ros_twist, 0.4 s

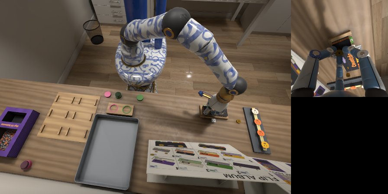R 360 470 52, 0 -1 -100, -59 81 -1, 20, tips 0 -17 147, 15 8 147, -16 9 147. Base. Camera 682 168 746, -47 -8 -88, -12 99 -2

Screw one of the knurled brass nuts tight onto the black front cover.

twist: {linear: {x: 0.000, y: 0.000, z: -0.001}, angular: {x: 0.00, y: 0.00, z: 0.00}}
gripper: {position: 0.000}
thumb: {thumb_x: 0.000, thumb_y: 0.036, thumb_z: -0.021}
index: {index_x: -0.044, index_y: -0.025, index_z: -0.029}
middle: {middle_x: 0.044, middle_y: -0.027, middle_z: -0.028}
cmd_vel: {linear: {x: 0.000, y: 0.000}, angular: {z: 0.000}}
